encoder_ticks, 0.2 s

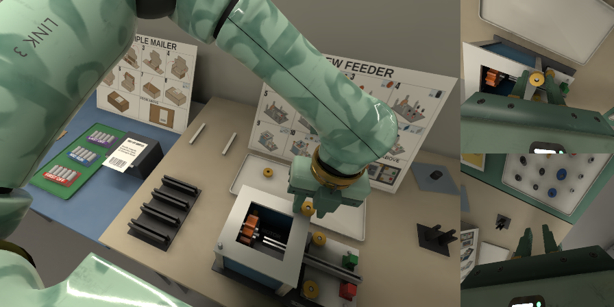R joints 127 87 -114 112 -126 117 -143, 376 -459 1061, 0 0 -100, -78 -62 0, 22. L joints 119 0 -119 103 129 -70 120, 373 -31 987, -1 2 -100, 17 -98 -2, 35. Torso joints 350. Base. Camera 133 30 1383, 59 26 -76, 39 -92 0
3490,3034,747,3318,620,3380,420,22,3403,2051,694,3221,3511,1253,3419,35,350,0,0,2048

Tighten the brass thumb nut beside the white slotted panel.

3490,3034,747,3318,620,3380,420,22,3405,2051,693,3222,3513,1257,3431,35,350,0,0,2048
